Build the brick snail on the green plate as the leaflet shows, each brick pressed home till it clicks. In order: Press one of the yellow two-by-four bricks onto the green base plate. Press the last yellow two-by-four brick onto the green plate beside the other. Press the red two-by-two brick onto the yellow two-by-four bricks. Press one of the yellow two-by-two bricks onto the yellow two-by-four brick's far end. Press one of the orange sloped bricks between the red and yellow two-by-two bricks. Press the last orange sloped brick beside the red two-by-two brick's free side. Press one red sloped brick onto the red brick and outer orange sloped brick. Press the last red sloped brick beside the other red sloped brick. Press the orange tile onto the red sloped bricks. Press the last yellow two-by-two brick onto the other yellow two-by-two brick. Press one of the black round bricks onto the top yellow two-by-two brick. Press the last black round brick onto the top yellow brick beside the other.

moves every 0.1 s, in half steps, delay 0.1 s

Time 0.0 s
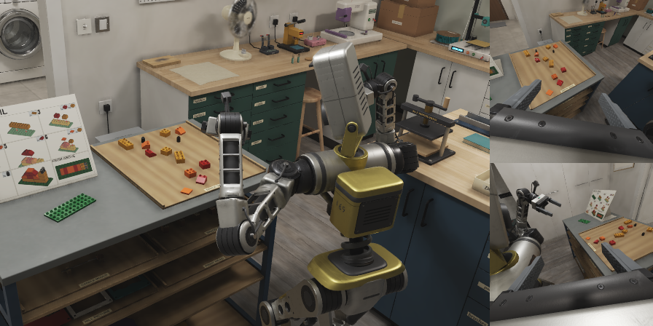C528 R585667670412527461459499591110e650721702 L497671611495552585599513499110e509699520

hold
R500496500 L500496500
R500486500e500486500 L500486500e500486500
R500472500e500472500 L500472500e502472500
R500460500e500460500 L500460500e500460500
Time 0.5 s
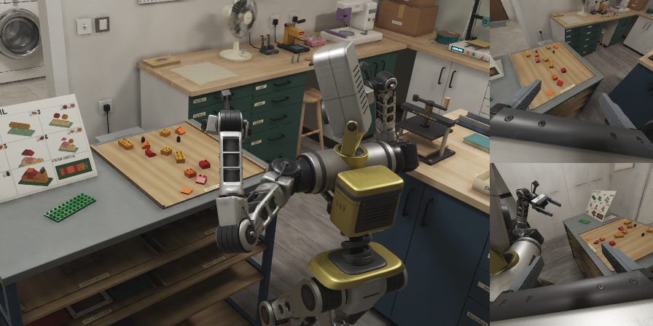C528 R585664670412527461459499591110e649720702 L497669612495552585599513499110e508698520

R500450500e500450502 L500452500e496452502
R500448500e498448504 L500448500e496450502
R500454500e500454502 L500454500e498454502
R500460500e500460500 L500458500e500460500
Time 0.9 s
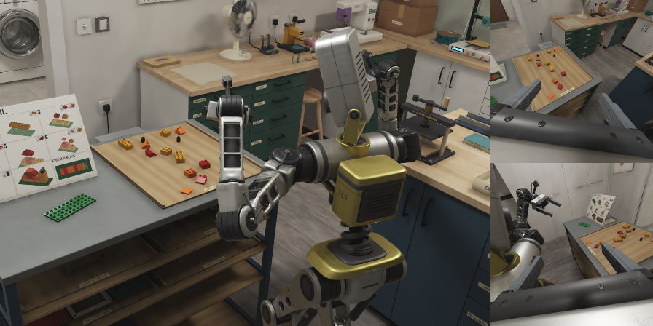C528 R585654670412527461459499591110e649710703 L497659611494552585599513499110e508688520

R500460500e500460500 L500460500e500460500
R500462500e500464500 L500462500e500462500
R500462500e500462500 L500462500e500462500
R500462500e500462500 L500462500e500462500
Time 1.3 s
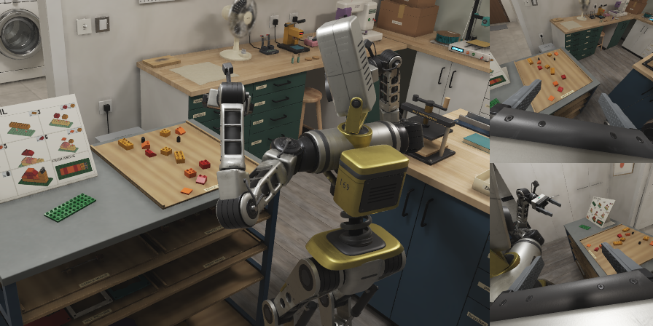C528 R585645670412527461459499591110e649701703 L497650611495552585599513499110e508679520

R500462500e500462500 L500462500e500462500
R500462500e500464500 L500464500e500462500
R500464500e500466498 L500464500e502464500
R500464500e500464496 L500464500e502462498
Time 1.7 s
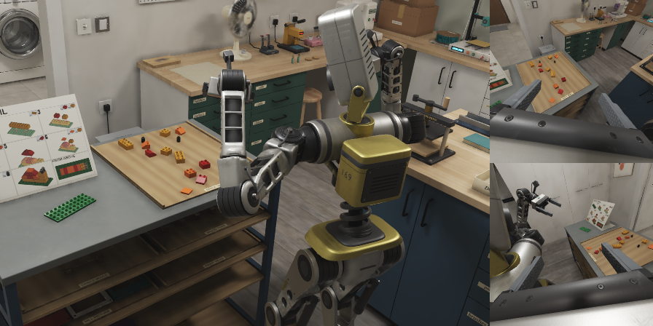C528 R585637670412527461459499591110e649692703 L497642611495552585599513499110e508671520

R500468500e502470494 L500468500e506466498
R500480500e502480496 L500480500e506476498
L500492500
R500498500
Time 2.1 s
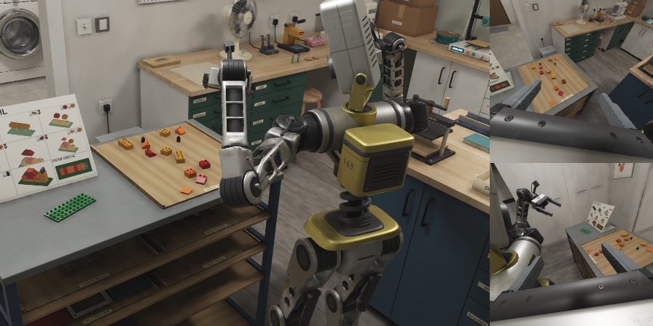C528 R585632670412527460459499591110e649686702 L497636611495552585599513499110e509664520

hold
hold
hold
B500500501
B500500507
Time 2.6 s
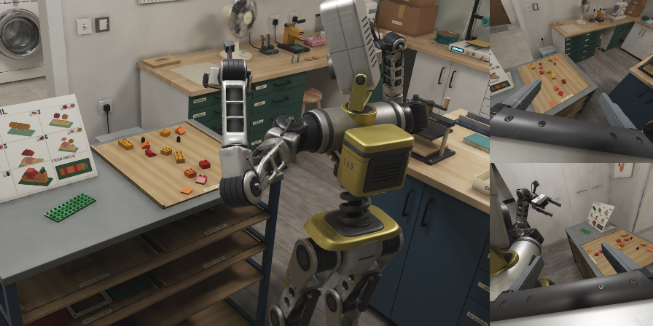C528 R585632670412527460459499591110e649686702 L497636611494552585599513499110e509664520

B500500517
B500500528
L500500498 B500500539
R498500500 B500500548
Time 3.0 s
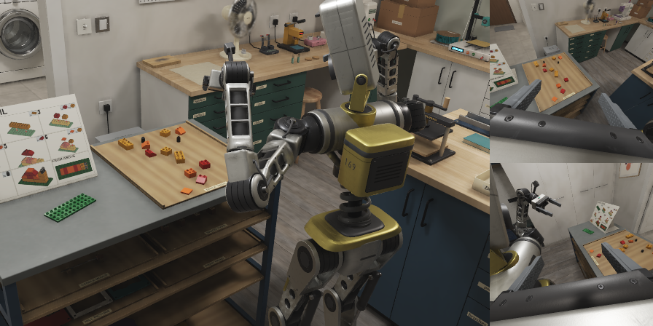C528 R581632669415527455453499588110e645686705 L497636605489552585599513505110e512664516

B500500556
B500500564
B500500570
L500500498 B500500575
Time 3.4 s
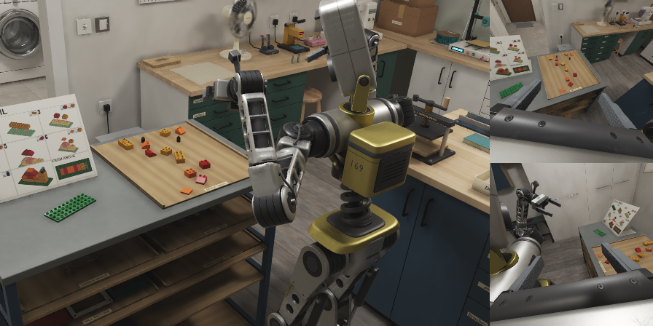C528 R568632665424527441438499579110e626686711 L497636588475552582597513522110e527664503

B500500578
B500500580
B500500580
B500500578
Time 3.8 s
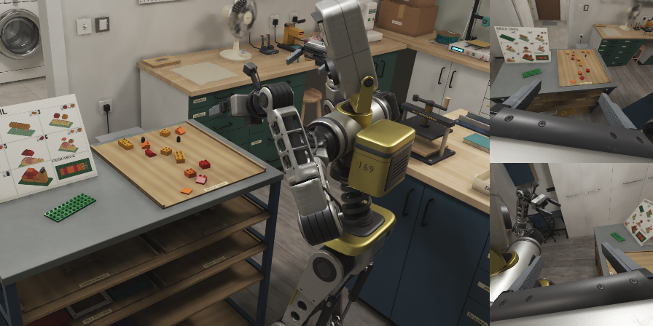C528 R553632657440527425422499562110e600686715 L503636564456552573589513544110e552664490

B500500575
B500500571
B500500566
B500500559
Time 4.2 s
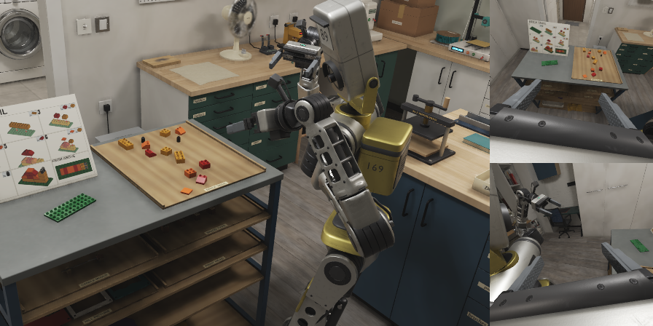C528 R542632646458527413410499543110e573686713 L513636544441552562577513563110e577664483

B500500551
B500500541
L498500502 B500500531
B500500521
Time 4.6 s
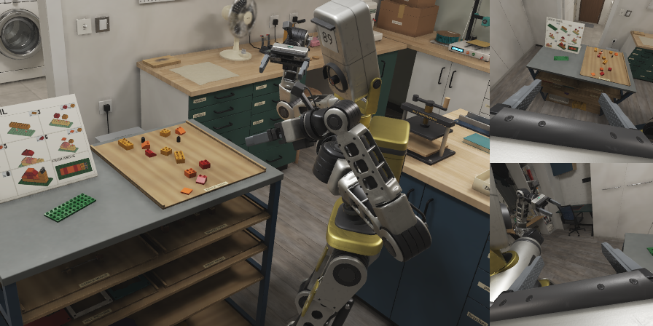C528 R535632637471527408404499530110e556686708 L521636533433552553567513573110e596664481

B500500511
R502500502 L500500502 B502500509
B507500521
R498500500 B514500539
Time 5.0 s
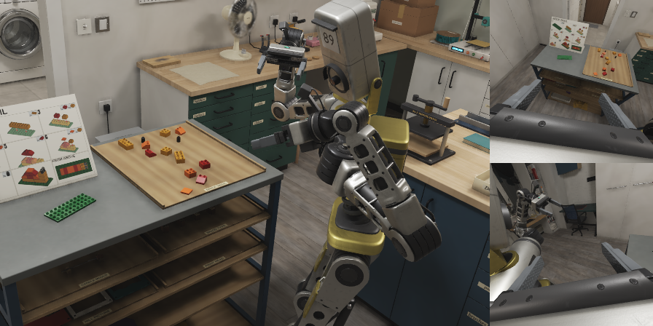C528 R534631635475527407403499526110e550686706 L523636530430552550564513576110e601664481

L498500498 B519501554
R496500498 B521501561
L500500498 B521501560
B518501551
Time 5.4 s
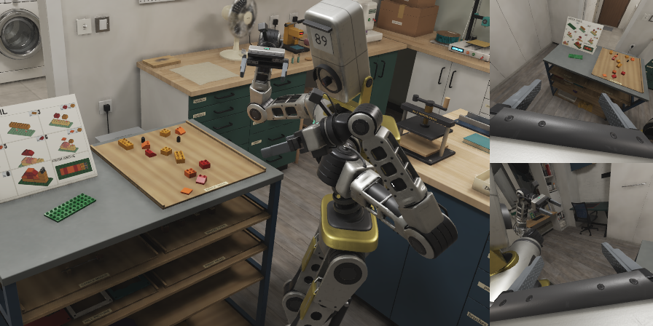C528 R520632626490527404400499510110e528686700 L527636521423552538551513585110e611664485

B513501536
B506500518
hold
R504500504 L502500502 B499500500
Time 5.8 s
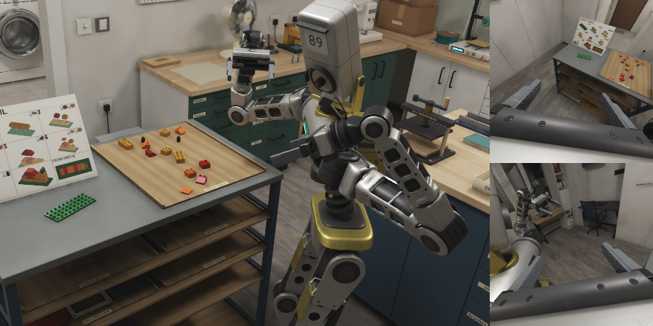C528 R513632620499527404400499500110e511686692 L530636516420552531543513589110e618664488

R502500502 L500500502 B500500503
B502500506
L498500500 B503500507
B504500508
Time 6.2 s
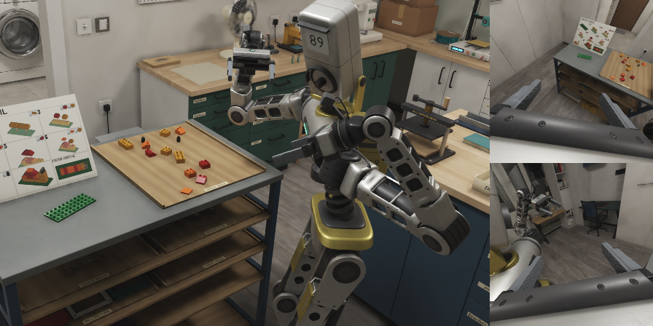C528 R513632619500527404400499500110e511686692 L531636515420552530542513590110e619664489

B504500510
B504500512
B504500513
B505500514
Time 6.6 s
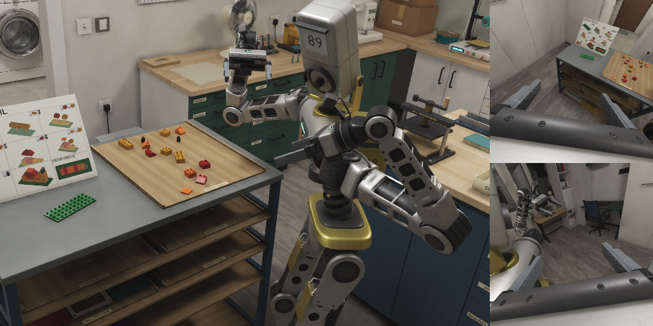C528 R511632617503527404400499496110e506686690 L532636514419552527539513591110e620664489

B505500515
B505500516
B506501517
B506501517
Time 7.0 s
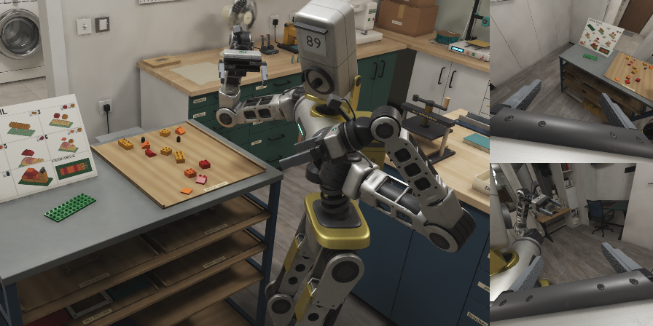C528 R508632614508527404400499492110e500686686 L534636512418552524535513593110e623664491

B506500517
B506500517
B506500518
B506500518
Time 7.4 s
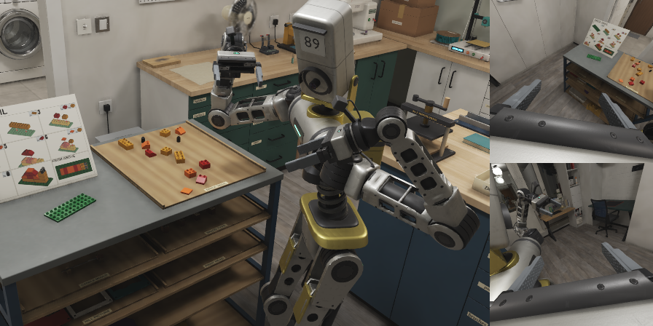C528 R505632610513527405401499487110e493686681 L536636509417552519530513595110e626664493

B506500517
B506500517
B506500516
B505500515
